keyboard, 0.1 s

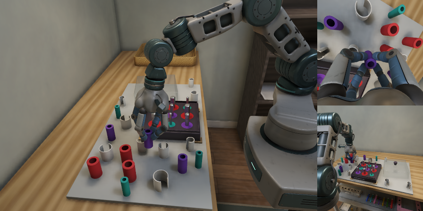R -52 439 544, -17 98 -13, -85 -7 52, 24, tips 0 -22 157, 22 0 157, 0 22 157, -22 0 157. Base. Camera 552, -2 52 85, 100 4 0

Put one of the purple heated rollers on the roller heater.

> d7 r11 w16 e1 x15
